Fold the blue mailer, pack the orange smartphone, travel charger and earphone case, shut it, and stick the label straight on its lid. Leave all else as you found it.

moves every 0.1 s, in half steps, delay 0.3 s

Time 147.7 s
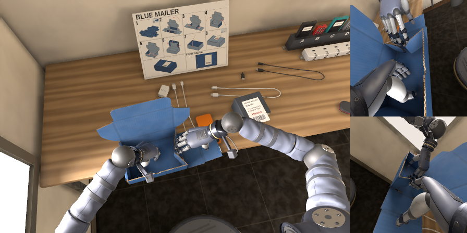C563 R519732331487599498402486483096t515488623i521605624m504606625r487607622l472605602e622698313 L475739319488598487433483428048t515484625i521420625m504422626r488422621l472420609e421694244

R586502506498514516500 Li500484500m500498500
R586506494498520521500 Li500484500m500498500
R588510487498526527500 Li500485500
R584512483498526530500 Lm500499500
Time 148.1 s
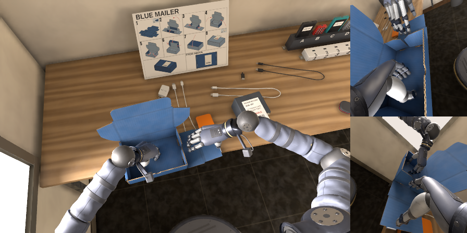C563 R535731333480598499403480489096t515488623i521605624m504606625r487607622l472605602e639692305 L475739320488598487433483428047t515484625i521421626m504422626r488422621l472420609e421694244

R565510487500520523500
R547508494500516517500
R540508495498514516500e529460467 Li499486500
R540508495498514513500e525470465
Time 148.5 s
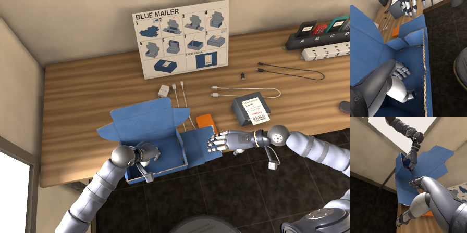C563 R552732329461592504408461506096t515487623i521605624m504606625r487607622l472605602e658679289 L475739320488598487433482428048t515484625i521421625m504421626r488422621l472420609e421694244

R525506500e515488475
R507506502499502501500e504496493 Li499486500m501500500
R499504504
hold
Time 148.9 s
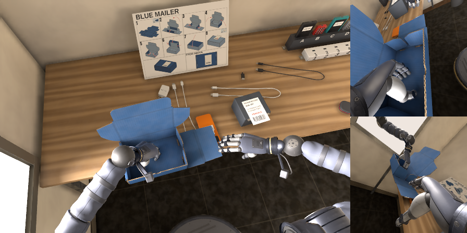C563 R560732328454588508413453514096t515488623i521605624m504606625r487607622l472605602e663673282 L476739320488598487433483428048t515484625i521421625m504421625r488422621l472420609e421694244

Li499487501m500501500
hold
hold
hold
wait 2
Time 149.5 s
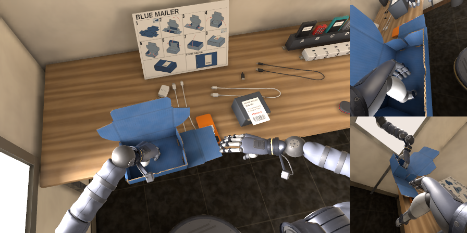C563 R560733328454588508413453514096t515488623i521605624m504606625r487607622l472605602e663672282 L476739320488598487433483428047t515484625i521422625m504422625r488422621l472420609e421694244

Li500487500
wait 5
Li499487500
hold
hold
Li499488500
hold
hold
Li499488501m499500500
hold
hold
Lm500499500
hold
hold
hold
hold
Li500489501
hold
Li500489502
hold
hold
hold
hold
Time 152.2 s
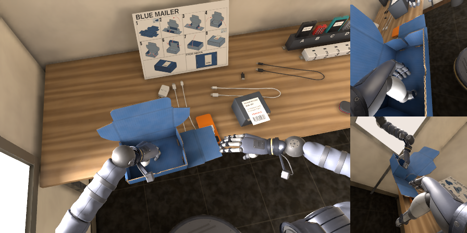C563 R560733328454588508413453514096t515488623i521605624m504606625r487607622l472605602e663672282 L476739320488598487433483428047t515484625i521422626m504422625r488422621l472420609e421694244

Li499488500
hold
hold
Li499488500
hold
hold
Li500488500
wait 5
Li499488500
hold
hold
hold
Li499489501m500501501
hold
Lm501501501
hold
L493526496
Li499489502
hold
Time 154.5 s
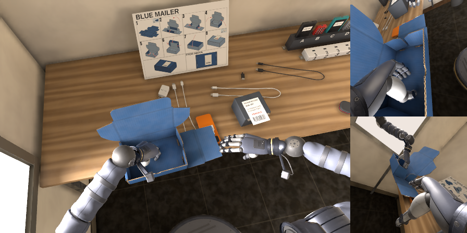C563 R560733328454588508413453514096t515488623i521605624m504606625r487607622l472605602e663672282 L476739320488598487433482428046t515484625i521422625m504423625r488422621l472420609e421694244

Lm500499500
hold
hold
Li500488500
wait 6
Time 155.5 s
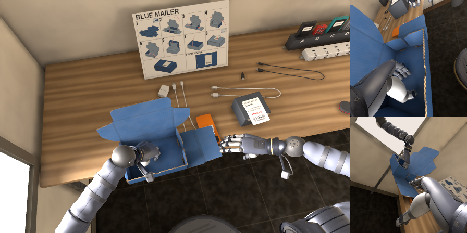C563 R560733328454588508413453514096t515488623i521605624m504606625r487607622l472605602e663672282 L476739320488598487433482428047t515484625i521422625m504422625r488422621l472420609e421694244

hold
Li499488500
hold
hold
hold
Li500488500
Lm499500500
hold
hold
hold
Li500489501
hold
hold
hold
Li499489502
hold
hold
Lm501500500
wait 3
Li500488500
hold
